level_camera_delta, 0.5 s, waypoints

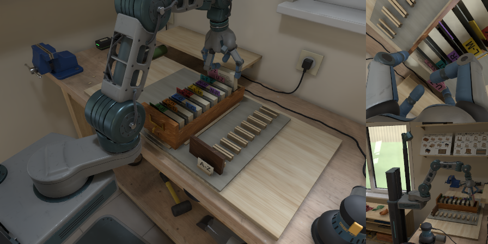R 151 446 824, 17 98 11, -72 6 69, 119, tips 0 -68 158, 21 0 124, 0 70 160, -21 0 124. Base. Camera 604, 1 65 76, 100 -2 0

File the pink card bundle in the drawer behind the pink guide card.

R510527508494500511485t500514500i500500501m500479500r500500501 B500500500
